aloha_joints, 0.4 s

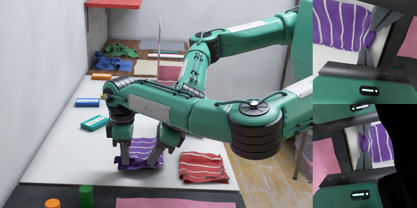R joints 78 -13 -96 66 56 -83 84, 613 209 53, 41 -6 -91, -2 -100 6, 2. L joints 73 30 -79 73 79 -90 -138, 688 198 45, -7 -3 -100, 0 100 -3, 3. Torso joints 617. Base. Camera 611 1064 570, 0 -93 -38, -100 -1 4
[1.269, 0.529, -1.377, 1.283, 1.375, -1.565, -2.414, 0.02, 1.368, -0.232, -1.677, 1.159, 0.980, -1.443, 1.474, 0.02, 0.617, 0.000, 0.000, 0.000]

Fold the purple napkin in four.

[1.317, 0.491, -1.377, 1.293, 1.376, -1.634, -2.370, 0.00, 1.420, -0.140, -1.638, 1.292, 1.018, -1.462, 1.498, 0.00, 0.617, 0.000, 0.000, 0.000]
